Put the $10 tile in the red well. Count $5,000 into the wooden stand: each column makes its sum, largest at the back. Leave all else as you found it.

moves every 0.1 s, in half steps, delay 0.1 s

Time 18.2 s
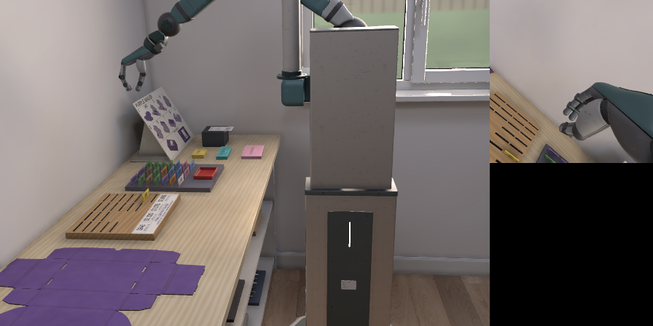C518 R405571680489599501401489512014t515532625i524561625m507561625e516479671

R500542500e500542500
R502540500e500542500
R502540500e500542500
R500542500e500542500
R500542500e498542500
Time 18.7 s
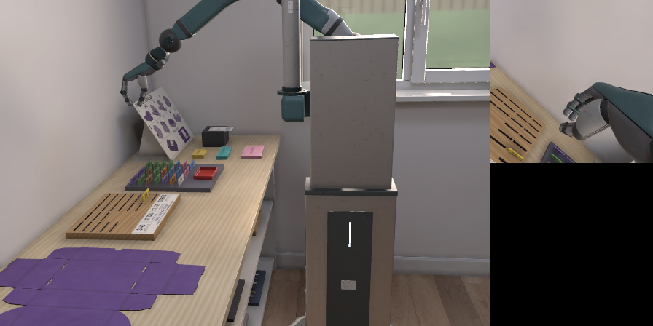C518 R405583680489599501401489512014t515532625i524561625m507561625e516490671

R500540500e500540500
R502538500e500540500
R502538500e500540500
R500540500e500540500
R500538500e500540500
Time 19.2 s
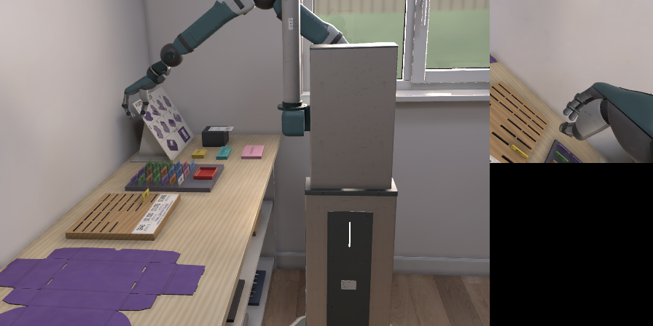C518 R405595680489599501401489512014t515532625i524561625m507561625e516502671

R500540500e500540500
R502542500e500540500
R502540500e500540500
R500538500e500540500
R500538500e500540500
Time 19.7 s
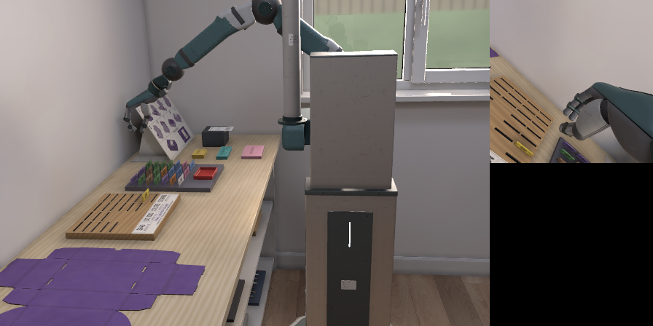C518 R405606680489599501401489512014t515532625i524561625m507561625e516513671

R500540500e500540500
R500540500e500540500
R500538500e500540500
R502540500e500540500
R502538500e500540500
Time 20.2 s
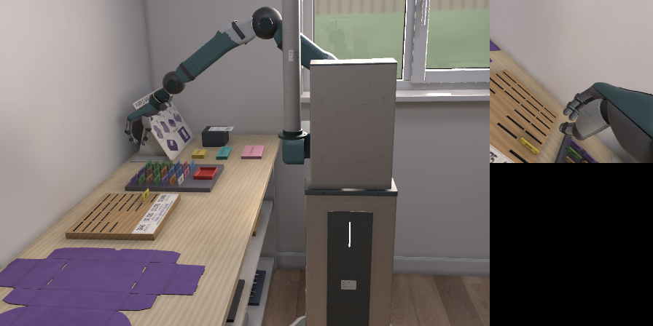C518 R405617680489599501401489512014t515532625i524561625m507561625e516524671

R500540500e500540500
R500540500e498540500
R500538500e500538500
R500536500e500538500
R500536500e500538500
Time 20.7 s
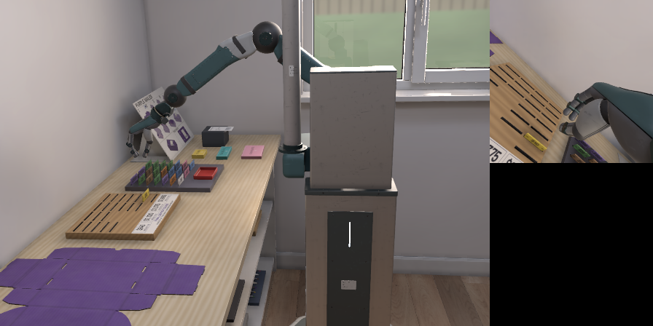C518 R405628680489599501401489512014t515532625i524561625m507561625e516535671

R502536500e500538500
R502538500e500538500
R500538500e500540500
R500540500e500542500
R500542500e500542500
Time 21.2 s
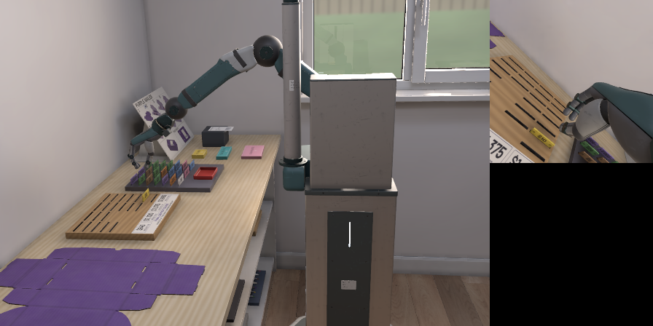C518 R405638680489599501401489512014t515532625i524561625m507561625e516545671

R500540500e500540500
R500534500e502538500
R502528500e504536499
R502520500e504526499
R500512500e500516500
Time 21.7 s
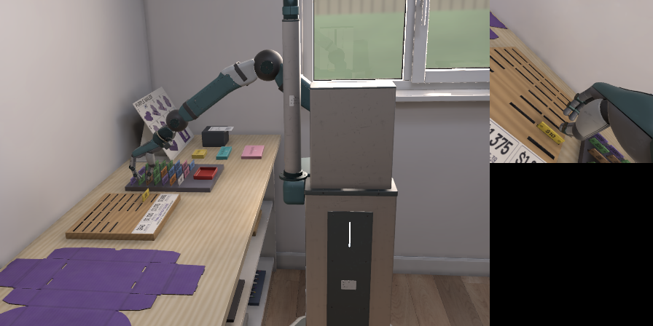C518 R405649680489599501401489512014t515532625i524561625m507561625e516556671

R500506500
hold
hold
hold
R501520506
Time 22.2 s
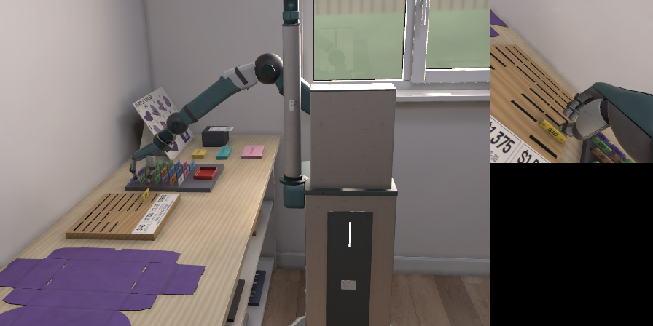C518 R405650680489599501401489512014t515532625i524561625m507561625e516558671

R501538508
R501546506
R501544504
R502540502
R502534500500500500500
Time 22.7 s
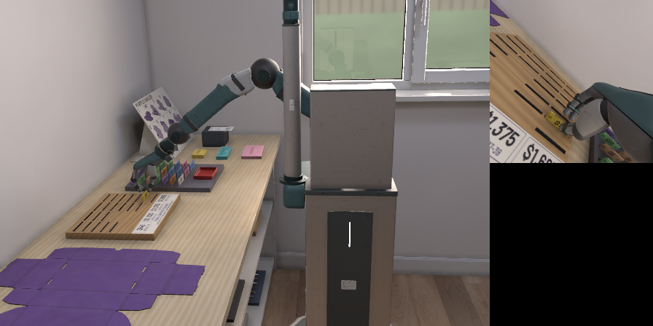C518 R405660681490599502401489512014t515532625i524561625m507561625e513562672

R502518500
R500506500
hold
Rt500506500i500495500m500495500
hold
Rt500506500i500495500m500495500
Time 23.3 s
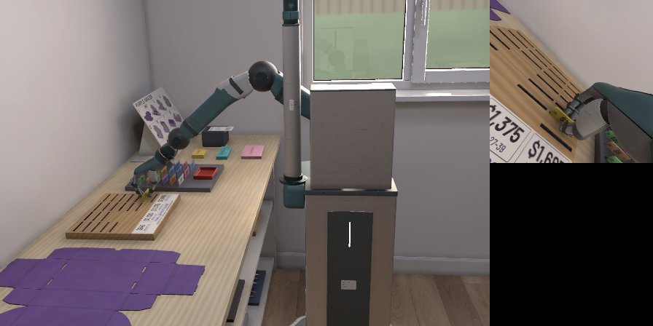C518 R405664681490599502401489512012t515533625i524560625m507560625e511564672

Rt500506500i500494500m500495500
Rt500505500i500495500m500495500
Rt500502499i500497499m500499499
Rt500506498i499498499m500499499
Rt501509496i499498498m499498498
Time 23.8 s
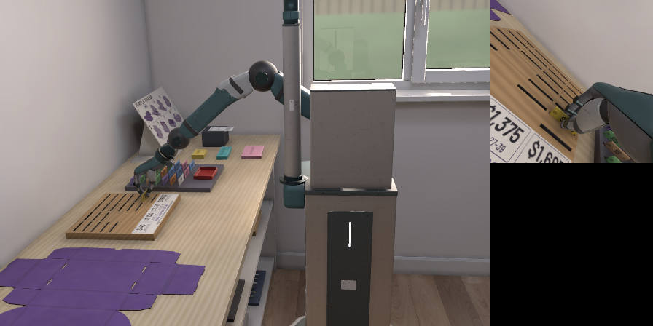C518 R405664681490599502401489512000t515538625i524553626m507554626e512564672

R500492500t501509497
R500478500i499496499m500497499
R504456499
R512432498
R534434499498502498500
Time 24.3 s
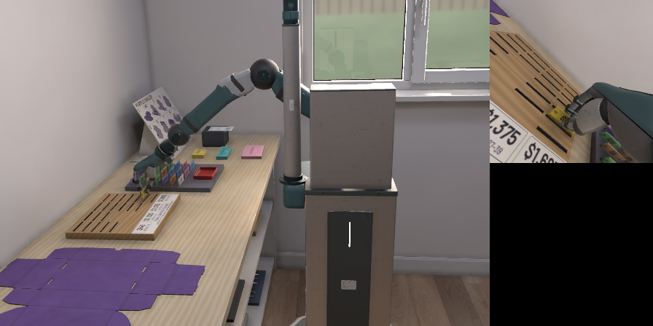C518 R405659681489599502401489512000t515540624i524554626m507555625e513562672

R568464496
R588490496
R594500495
R596502495500502498500
R596500495
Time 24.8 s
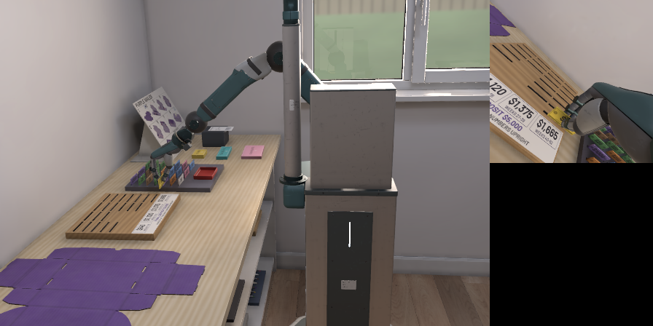C518 R424650680490599501401490513000t515540624i524554626m507554625e528548670

R598500494
R598500494
R574500496
R534502499500500498500
hold
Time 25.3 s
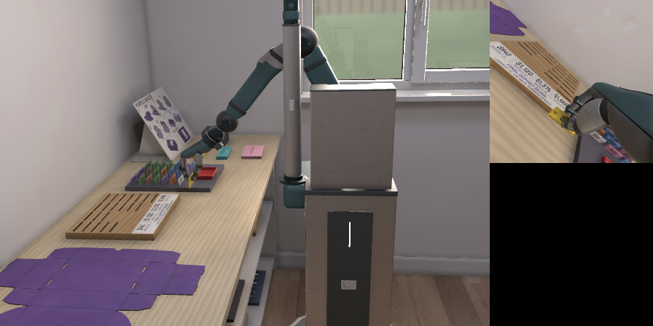C518 R448650679490599501402490515000t515540624i524554626m507554625e544538668

R500500500500500498500
hold
B503500500
B512500500
B525500500
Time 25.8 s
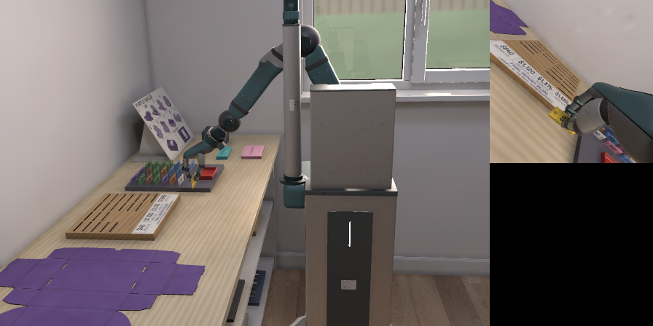C518 R449650679491600501402491515000t515540624i524554626m507554625e545538669

R501500504 B538500500
B548500500
B555500500
B560500501
R500500500 B562500501
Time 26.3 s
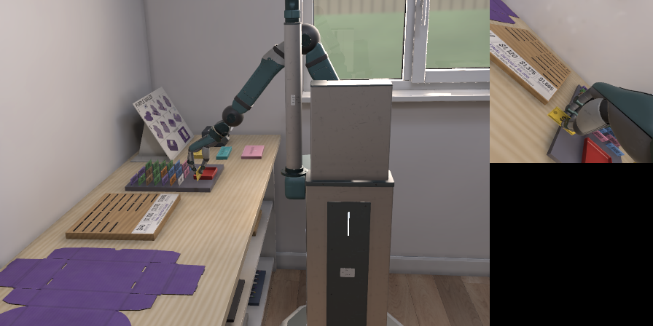C518 R452650701491600501402491515000t515540624i524554626m507554625e548538690

B561500500
B556500500
B549500500
Rt501507498m499496498 B539500500
B527500500
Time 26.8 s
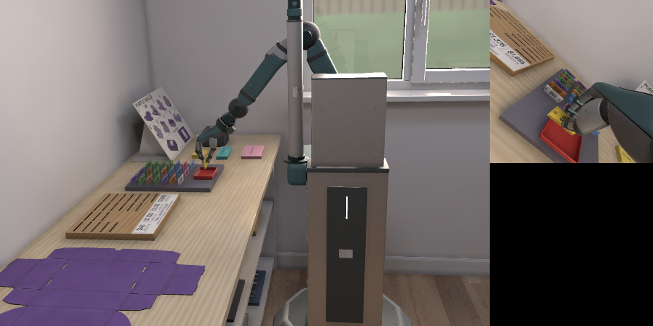C518 R457650732491600501402491515000t515540624i524554626m507554625e552538721

B514500500
hold
hold
hold
hold
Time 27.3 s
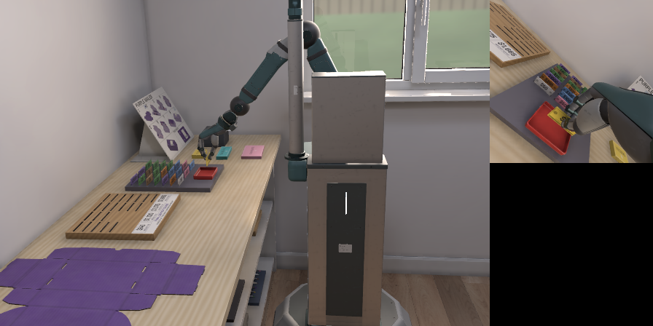C518 R458650739491600501402491515000t515540625i524554626m506554625e553538729

hold
R500500500500500498500
R494506501499500490500
R486514500497500480500
R486520500497500476500
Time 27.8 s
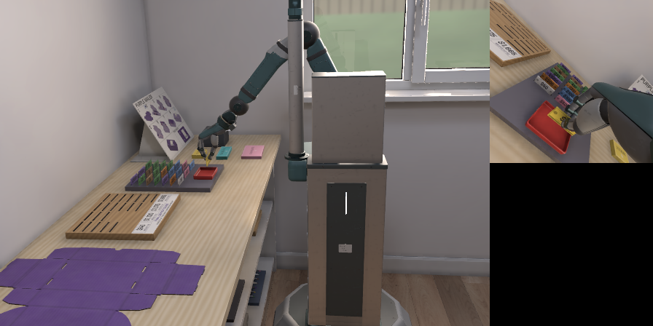C518 R457650739494600501401494515000t515540625i524554626m506554625e552538729

R488520500497500476500
R492520501497500476500
R494522501497500476500
R496522501497500476500
R496522501497500478500
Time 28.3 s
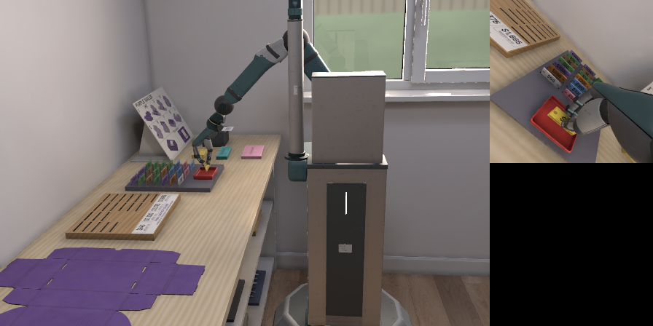C518 R455656739517598497403517514000t515540625i524554626m506554625e542543730

R498520500498500486500
R500518500t501506498m500498499
R502510500t500502500i500499500m500499500
Rt500499500i500501500m500501500
Rt500497500i500503500m500503500
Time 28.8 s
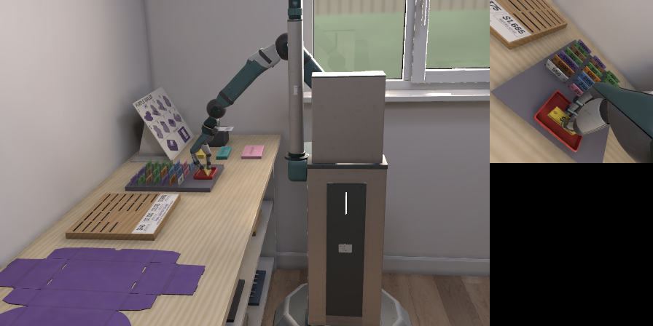C518 R455661739528596496405528514000t515539625i524554626m506554625e537547731

Rt500495500i500506500m500505500
R500500500t500492500i500509500m500508500
Rt500494500i500506500m500505500
Rt500497500m500503500
hold
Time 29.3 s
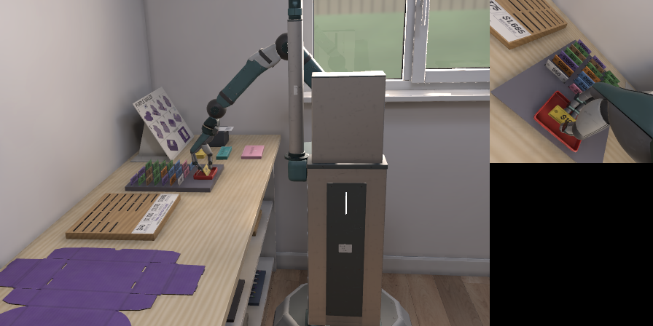C518 R455661739528596496405528514014t515533625i524561626m506561625e537547731

hold
hold
R492496501
R486492502
R482484503
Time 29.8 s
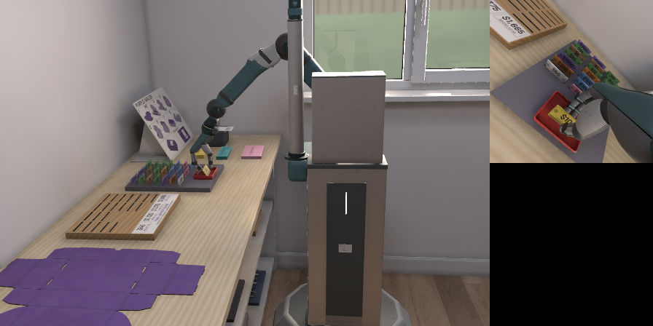C518 R455661739527596496405528514017t515531625i524562626m506562625e537548731

R478476503t500503499i500498499m500499500
R458478506501500510500t501507498i500496499m500498499
R437486509503500520500t500503500i500497500m500497500
R423492511503500524500t500503500i500499500m500499500
R417496512503500524500t500505499i499498499m500498499
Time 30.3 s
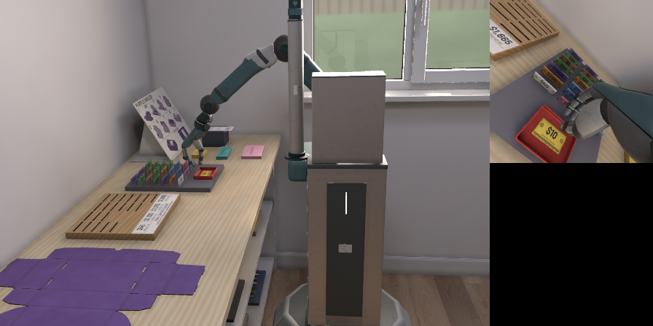C518 R444656741521598497403521514010t515535624i524559625m506561625e534549731

R417500514503500524500t500501500i500499500m500499500
R417502514504500526500t500498500
R417500512504500526500
R417500512504500526500
R417500512504500526500
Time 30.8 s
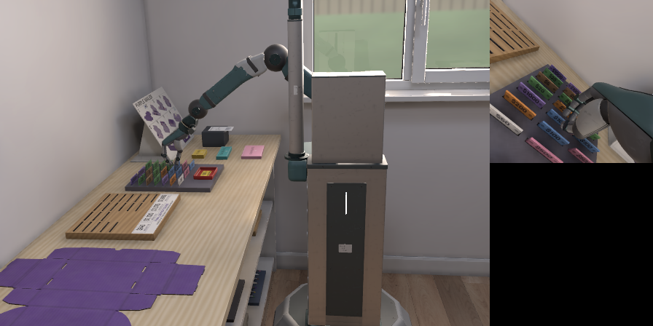C518 R420656744499600500401499515008t515536624i524558625m506559625e525558733

R423500511504500526500
R452500507
hold
R500498500501500504500
hold
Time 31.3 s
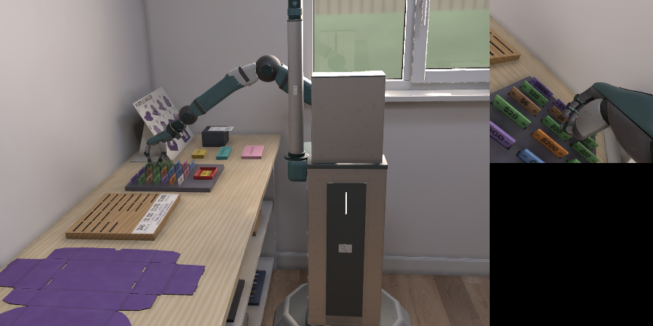C518 R404656746484599502402484514009t515535624i524558625m506559625e518567734

hold
B499500500
B490500500
R500500500 B475500500
B462500500
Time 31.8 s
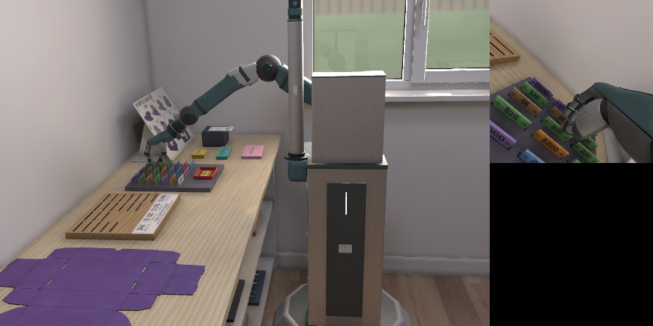C518 R404656745483598502403482514009t515535624i524558625m506559625e518566732

B456500500
B460500500
B472500500
hold
hold
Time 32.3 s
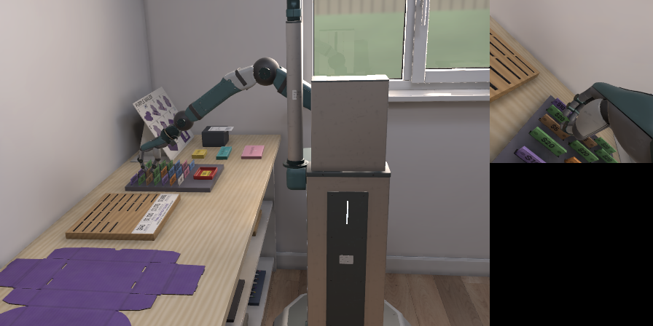C518 R401656725483598503403482514009t515535624i524558625m506559625e515566713

hold
hold
hold
hold
hold
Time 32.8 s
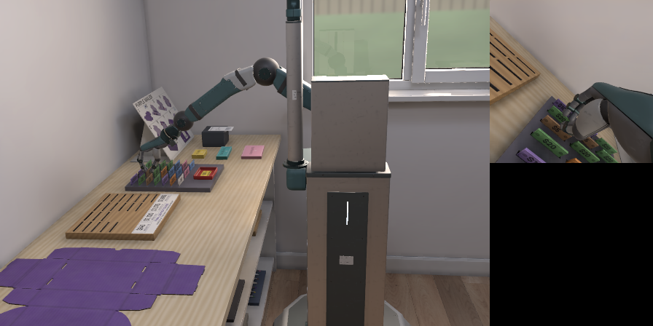C518 R401656725483598502403482514009t515535624i524558625m506559625e515566712

hold
R500518500
R500534500
R500536500
R502526500
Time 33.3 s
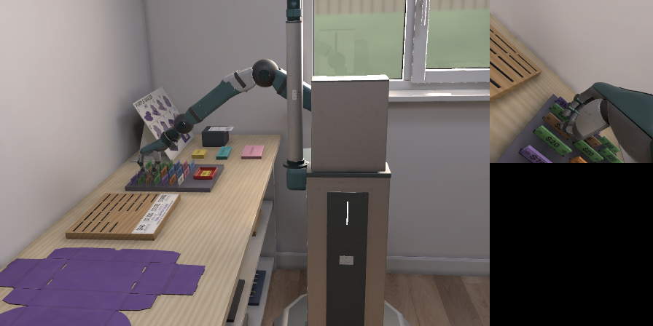C518 R401660725483598502403482514009t515535624i524558625m506559625e514568712

R502514500
hold
hold
Rt500504500i500495500m500495500
hold
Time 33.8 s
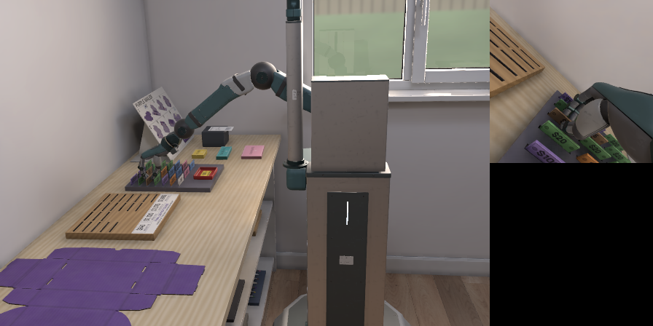C518 R401663725483598502403482514009t515535624i524558625m506559625e513570713

Ri500495500m500495500
Rt500503500i500495500m500495500
Rt500501500i500499500m500499500
Rt500505498i499498498m500499498
R500498500t501506497i499498498
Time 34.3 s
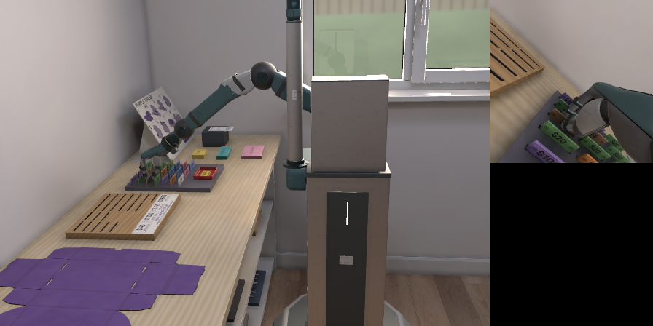C518 R401663725483598502403482514001t515537625i524553626m507553626e513570713

R500486500t501507498i499496499m500497499
R502470500
R508446503501498496500
R519432509503498494500
R545452522505498491500
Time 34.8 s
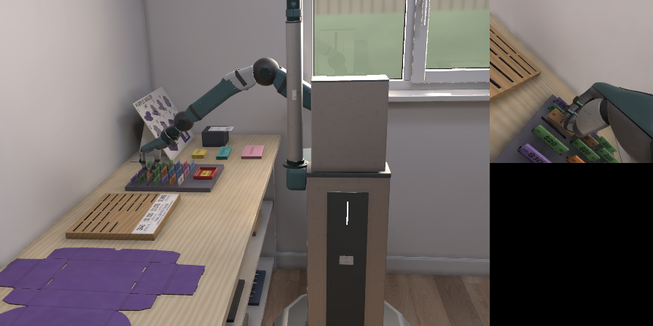C518 R403655726484599503402484513000t515539624i524552626m507553625e515566712

R569482535507498491500
R580498539507498491500
R578500538507498491500
R548500526
R518500510502500498500
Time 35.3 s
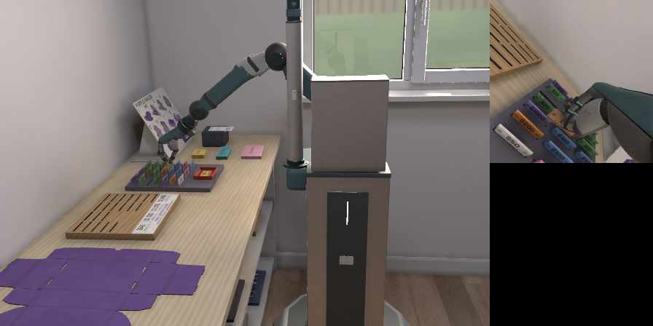C518 R421651734491599509401490511000t515539624i524552626m507553625e527554714

hold
hold
hold
hold
B497500500
R500500500 B488500500
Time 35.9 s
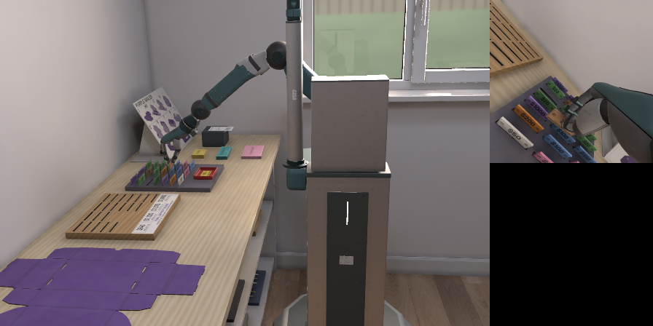C518 R422651735492599509401491511000t515539624i524552626m507553625e528553715

B475500500
B462500500
B452500500
B445500500
B440500500
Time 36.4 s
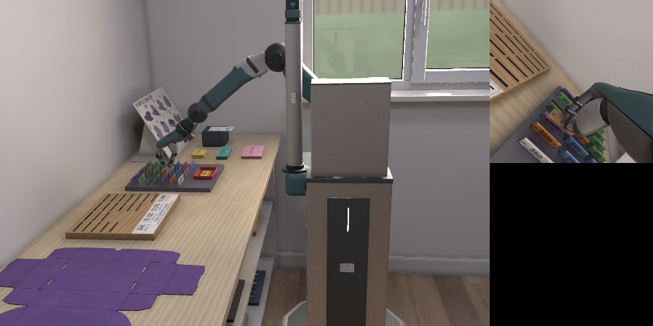C518 R420651719492599509401491511000t515539624i524552626m507553625e525553699

B439500500
B440500500
B444500500
B452500500
B462500500
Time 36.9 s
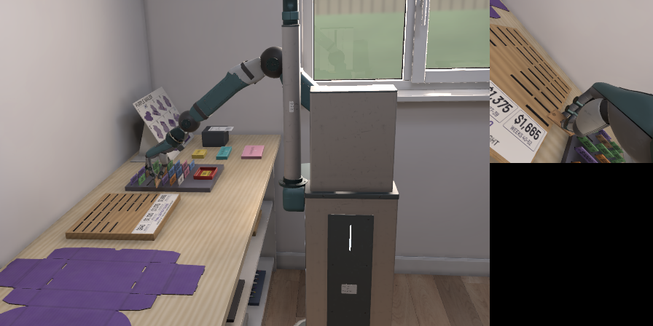C518 R416651690492599510401491511000t515539624i524552626m507553625e521553667

B473500500
B486500500
hold
hold
hold
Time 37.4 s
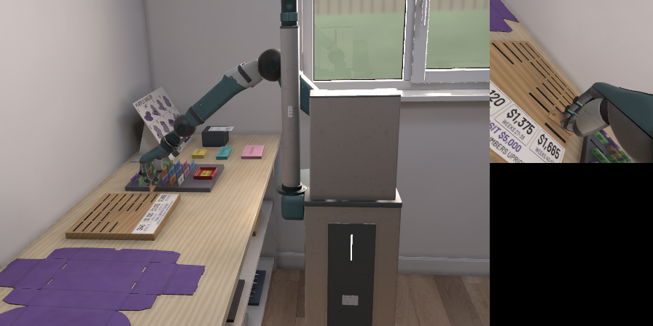C518 R413651675492599510401491511000t515539624i524552626m507553625e519553655

hold
hold
R501502504
R505518520501504504500
R507536533499508508500
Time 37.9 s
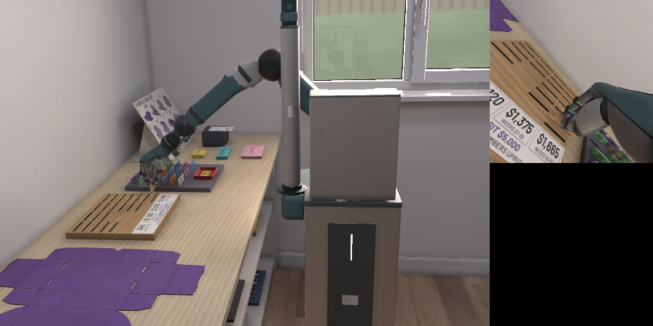C518 R413651675492599510401491511000t515539624i524552626m507553625e519553655

R502536526499506506500
R495528509501502504500
R492520501
R492516501
R496510499
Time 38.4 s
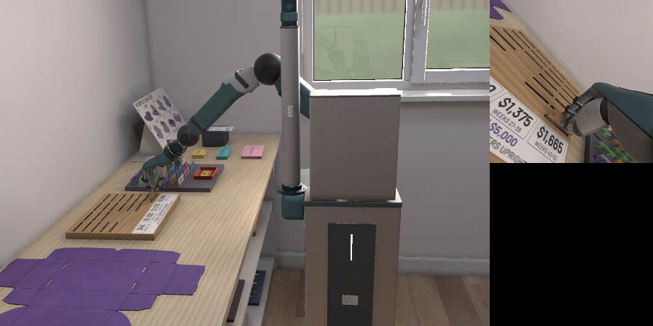C518 R413659680488599510402486515000t515539624i524552626m507553625e516557657

R499506496498500500500
R501508496
R502512498500500500500
R500510500
hold
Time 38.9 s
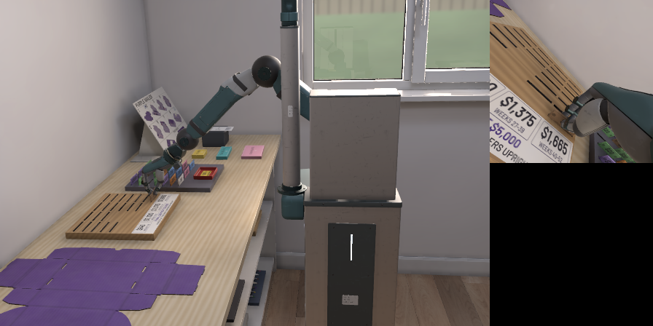C518 R412662679488599509402486515000t515539624i524552626m507553625e515559657

hold
hold
Rt501503499i500498499m500498499
Rt501500500i500499500m500499500
Rt500498500i500502500m500502500
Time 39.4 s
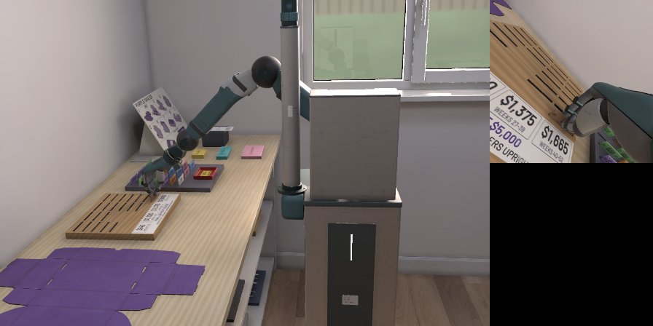C518 R412662680488599509402486515000t515538624i524552626m507553625e514559658

Rt500496500i500504500m500505500
Ri500505500
Ri500506500m500504500
Rt501500500i500504500
Ri500502500
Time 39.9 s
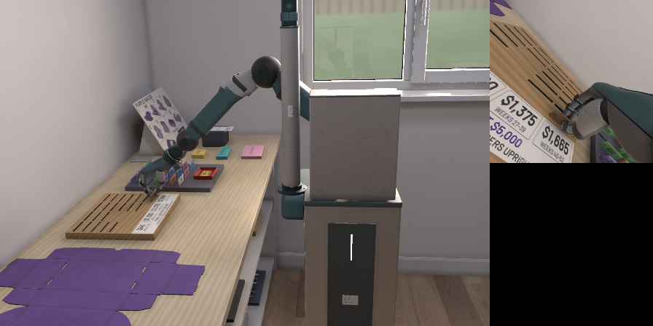C518 R412663679488599509402486515009t515534624i524558626m507559625e514559657

R500492500
R500478500
R490470487498500502500i500499500
R472470461495498505500
R455478442493498505500
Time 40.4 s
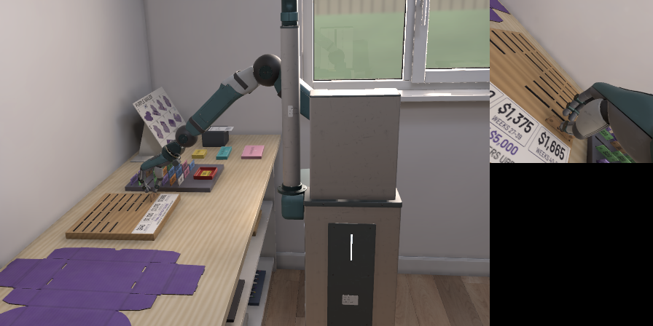C518 R411658677487599508402485515009t515535624i524559626m507559625e515557657

R446490431491496505500
R455498442493496505500
R480502471
R497498492498500502500
hold
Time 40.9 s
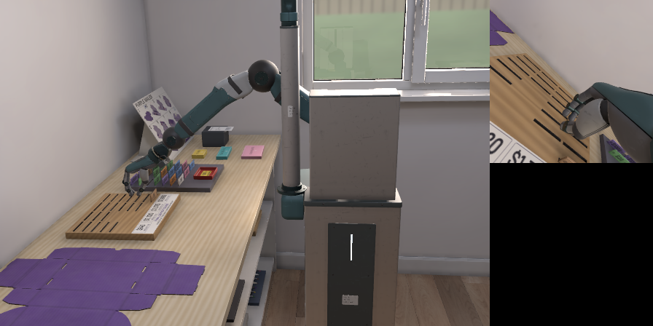C518 R401656665483599503402483514009t515535624i524559626m507559625e511561652

hold
hold
hold
B507500500
B519500500
R501500504 B532500500
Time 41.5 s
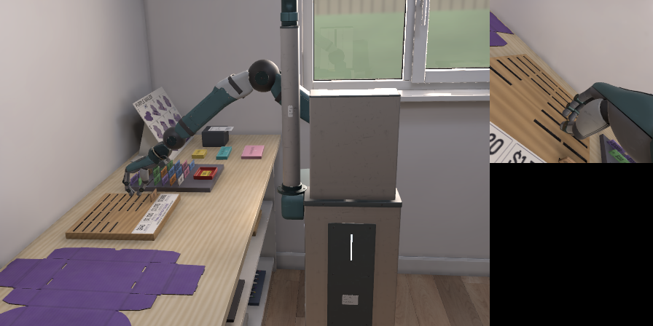C518 R401656665483598503403483514009t515535624i524559626m507559625e512561653

B543500500
B552500501
B558500501
B561500500
B561500500
